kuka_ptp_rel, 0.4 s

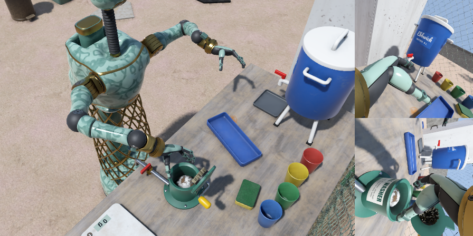R joints 119 43 62 73 -49 -42 -77, 552 -178 136, 59 -10 -80, 17 98 0, 81, tips 13 -10 103, 18 85 106, 3 85 105. L joints 151 100 53 136 47 58 -49, 433 286 214, 78 -54 -32, -56 -83 1, 81, tips 13 10 103, 18 -89 104, 3 -89 105. Torso joints 612. Camera 915 -626 1083, -42 49 -76, 76 65 0

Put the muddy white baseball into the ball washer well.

R: PTP_REL {A1 15.84, A2 10.79, A3 -2.23, A4 16.93, A5 -6.71, A6 -3.10, A7 16.36}
R: SET_thumb({thumb_x -0.4, thumb_y 3.6, thumb_z 1.0})
R: SET_index({index_x -0.5, index_y -1.4, index_z 0.7})
R: SET_middle({middle_x -0.1, middle_y 2.5, middle_z 0.1})
L: PTP_REL {A1 -0.10, A2 -0.12, A3 -0.20, A4 -0.08, A5 -0.25, A6 -0.17, A7 0.20}
